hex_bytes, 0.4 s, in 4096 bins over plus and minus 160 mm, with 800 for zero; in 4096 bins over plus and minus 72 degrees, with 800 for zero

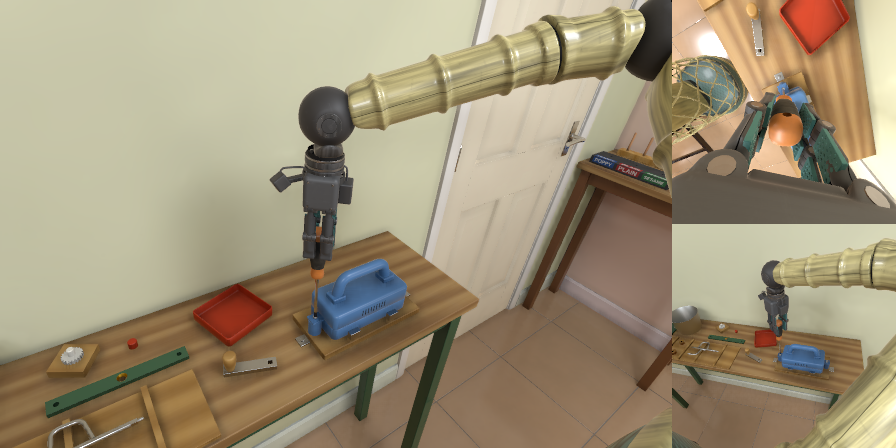R -1 412 585, 0 100 0, 10 0 99, 33. Base. Camera 1514, 4 53 84, 100 -7 0

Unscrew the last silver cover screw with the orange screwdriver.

8008008008028007E9FFF800800800
